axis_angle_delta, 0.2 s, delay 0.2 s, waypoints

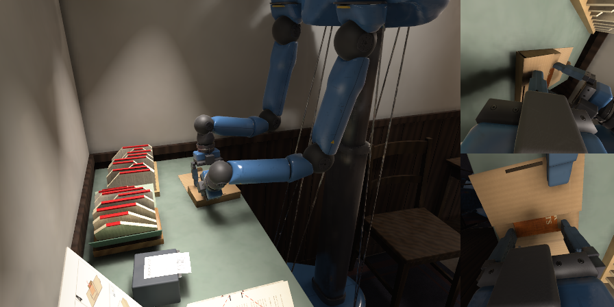R 447 -80 42, -1 14 -99, 100 9 0, 94. L 483 11 47, 7 -72 -69, 5 -69 72, 0. Base. Camera 715 1065 680, -27 -87 -41, -95 30 -1

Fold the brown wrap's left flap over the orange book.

right position: 0.0 -0.1 -0.9; rotation: 0.15 0.99 0.07 0.4; gripper: 9.4
left position: -0.2 -0.1 -0.8; rotation: 0.72 0.69 0.06 1.1; gripper: 0.0
base: 0.0 0.0 0.0
